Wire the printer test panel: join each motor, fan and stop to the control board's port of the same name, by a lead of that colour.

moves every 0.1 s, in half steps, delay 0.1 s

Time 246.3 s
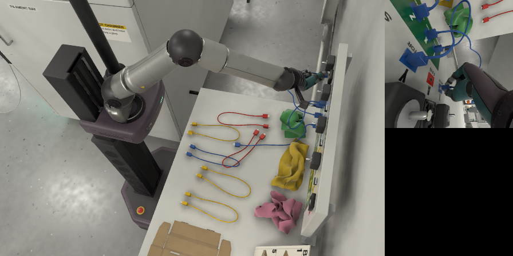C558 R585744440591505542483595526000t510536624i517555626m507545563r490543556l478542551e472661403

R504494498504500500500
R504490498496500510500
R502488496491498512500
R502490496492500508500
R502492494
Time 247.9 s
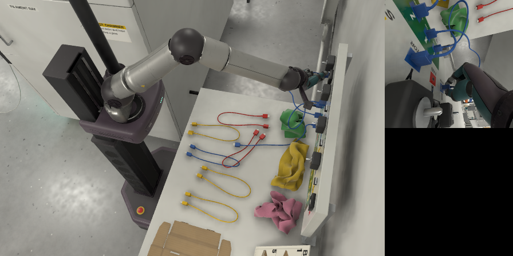C558 R587743439589514543473592527000t509537624i517556627m507545563r490543556l478542551e474661411

hold
R504494496498502496500
R498496498498502494500
R498496498498502494500
hold
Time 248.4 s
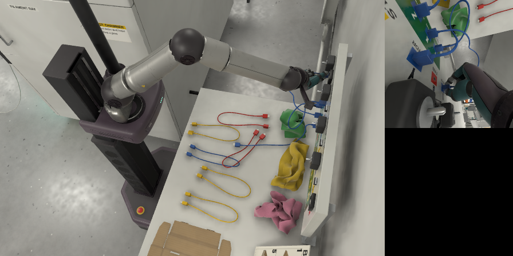C558 R587743439589512543475593526000t509537624i517556627m507545563r490543556l478542551e473661410

hold
hold
hold
R496498498500500500500
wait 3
Rt508524491i504475489m500500501
Rt507512495i502487494m500500502r500499503l500499501
Rt506495499i499506499m500499507r500499504l501499504
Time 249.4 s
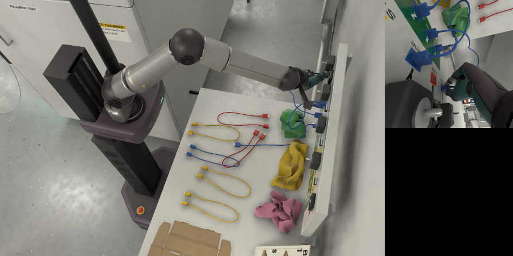C558 R587744439589512543475593526000t509536624i517556626m507545564r490542556l478542551e473660410

Rt505487500i498516499m500499510r500498508l501497508
Rt505486500i498515499r500500505
Rm499500505r500500504
Rt503492501i500502500r500500502l500500502
Rt503493501m500500501
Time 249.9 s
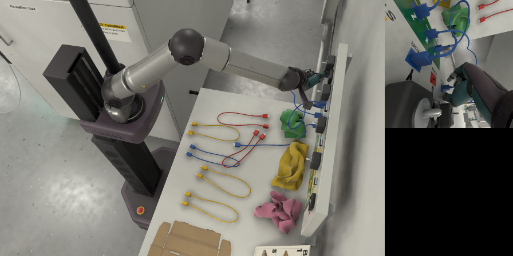C558 R586744439589512543475593526018t514524623i515571625m506544574r490541565l478539560e473660410

Rr500500501
Rt503494501r500499501
R498496492
R489494477500500498500t504494502
R474494459t504494502
R454498444
R438498447
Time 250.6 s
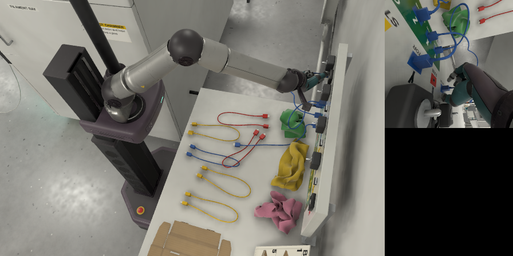C558 R584743436590512543476594526023t516519625i515571625m506544574r490540566l478539560e471658406

R425486469498494500500t500502499
R412468492496480502500t498504499
R395452513490460502500t498504499
R385450521484446501500t498503500
R381454521480436497500
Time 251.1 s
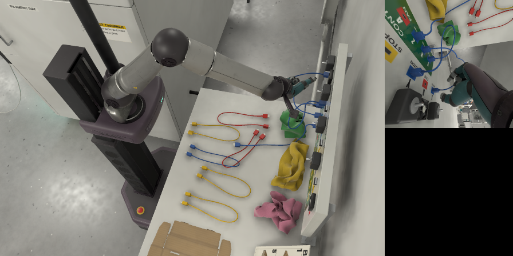C558 R566738432583514555472594519020t516522624i515571625m506544574r490540566l478539560e459647402

R383464517478434493500
R391474509478434489500
R400486506477434485500
R408498498475436481500
R416508492475436477500
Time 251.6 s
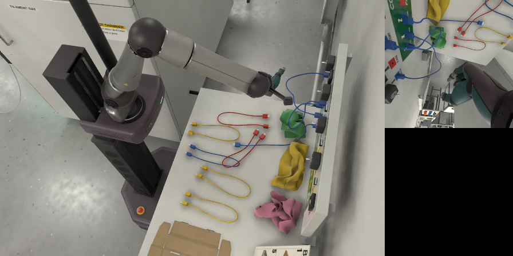C558 R540733436547522586479597487019t515523625i515571625m506544574r490540566l478539560e448640402

R425516487475438473500
R433524483477440469500
R439532479477442467500
R445538476480444465500
R451544472480444463500
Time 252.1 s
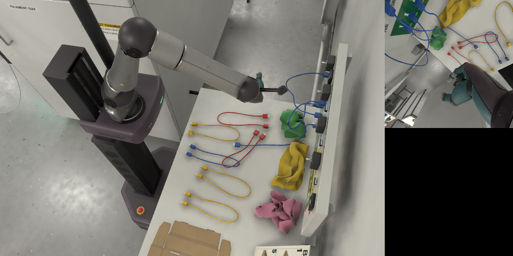C558 R525738434515530594509594468019t515523625i515571625m506544574r490540566l478539560e445638399

R455550470482444461500
R461552468482444459500
R467554467484446459500
R472558465486446457500
R476562465488446457500
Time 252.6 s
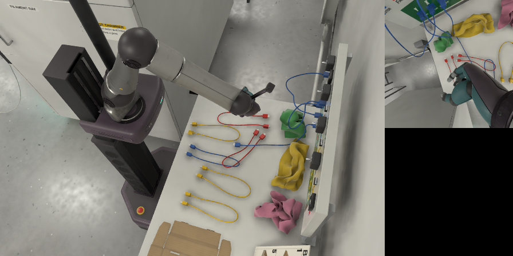C558 R516749427487543589549581468019t515523625i515571625m506544574r490540566l478539560e446642390

R482566463490446456500
R486566465492446456500
R490568466494446456500
R493568468496444458500
R495568468498444460500
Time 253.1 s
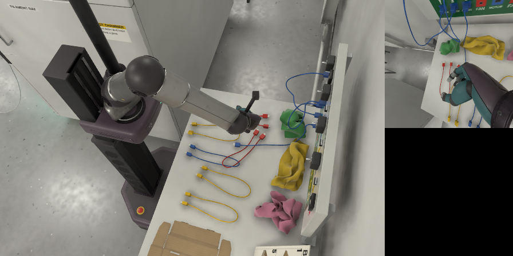C558 R512766418467557575583556495019t515523625i515571625m506544574r490540566l478539560e450654373

R499568470500442460500
R501570472504442462500
R505570474506440462500
R509568478508440466500
R511566480507440468500
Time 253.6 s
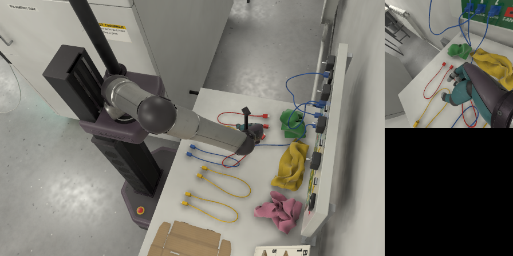C558 R512780412455566561589533531019t515523625i515571625m506544574r490540566l478539560e454675358

R513564487509438472500
R514562491511436474500
R516558495511434478500
R518556501513434483500
R518552505513434487500
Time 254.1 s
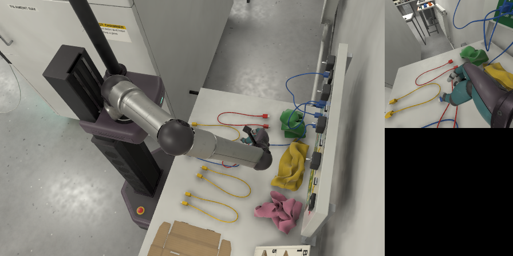C558 R515794409444572541569512572019t515523625i515571625m506544574r490540566l478539560e465697358

R514548509512436491500
R510540510510442494500
R506532510510450498500
R502524510508460500500
R500518506506468502500
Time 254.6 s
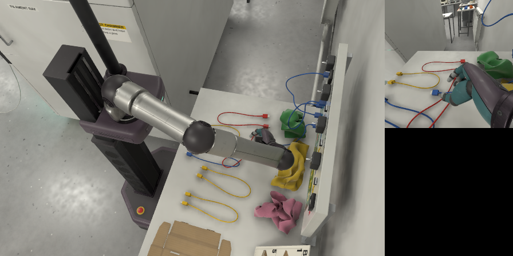C558 R518804410434572521532502595019t515523625i515571625m506544574r490540566l478539560e477715370

R498512504502480502500
hold
R498500500500496500500
hold
hold
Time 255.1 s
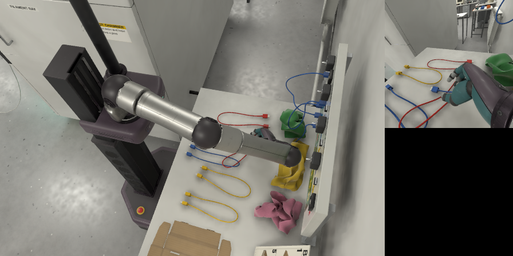C558 R518806410431571514520500598019t515523625i515571625m506544574r490540566l478539560e479719375

hold
hold
hold
R498500502
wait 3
R470508505500498500500
R444516509
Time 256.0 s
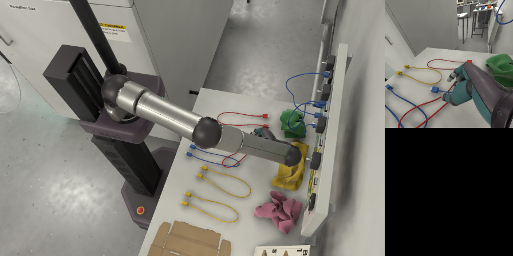C558 R518806410431571514520500598019t515523625i515571625m506544574r490540566l478539560e479719374

R431524511500496502500
R442524509
R464528506
R482530503
R494528500
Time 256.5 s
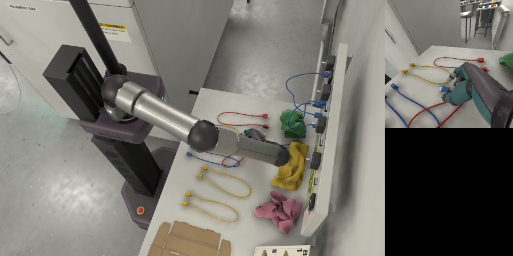C558 R507812412430571513518500598019t515523625i515571625m506544574r490540566l478539560e476718370

R498520500
R498510500
hold
hold
R498500500
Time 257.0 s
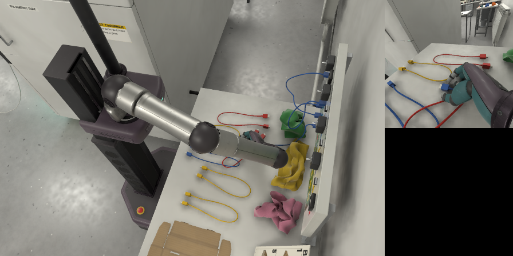C558 R507815412430571513518500598019t515523625i515571625m506544574r490540566l478539560e477720371

hold
Rt500506500i500495500
hold
Rt499506500i500495500
Rt499505500i500495500
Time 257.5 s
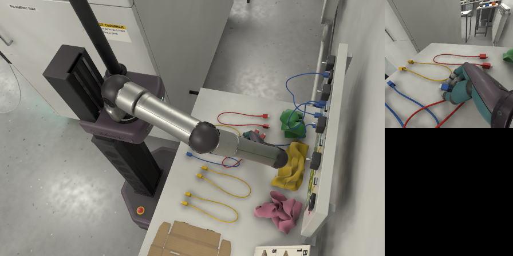C558 R507815412430571512518501598011t516529625i515566625m507544574r490540566l478539560e477720371

Rt499505499i500495500
Rt499506499i500495500
Rt499506500i500495500
Rt500505499i501494499
R498498500t501515495i503484495m500500497r500501498l501500498
